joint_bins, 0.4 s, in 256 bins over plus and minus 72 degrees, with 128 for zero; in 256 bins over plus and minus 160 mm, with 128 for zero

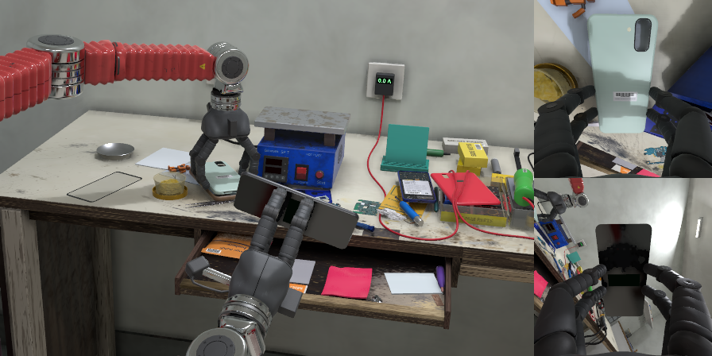R joints 47 -13 -30 73 -68 44 112, 587 242 259, 13 91 40, 23 -42 88, 51, tips 18 -31 147, 18 37 147, -18 36 147, -18 -34 147. L joints -54 92 59 56 -86 86 0, 364 795 83, 0 -1 -100, 84 55 -1, 74, tips 18 43 147, 18 -46 147, -18 -45 147, -18 44 147. Torso joints 281. Camera 746 -741 712, -17 91 -37, 98 20 3

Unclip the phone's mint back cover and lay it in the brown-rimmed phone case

128 128 128 128 128 128 128 75 128 128 128 128 128 128 128 128 128 128 128 128 128 128 128 128 128 128 128 118 128 128 128 128 127 128 128 127 128 128 130 128 128
